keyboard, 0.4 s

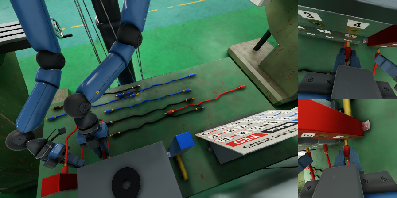R -312 605 38, 69 65 -31, -72 64 -25, 16. L -195 543 75, 15 86 -48, -96 0 -29, 15. Base. Camera 667, -3 87 50, 100 4 0

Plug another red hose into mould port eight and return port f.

R> d4 s13 x16 L> d4 s13 x15
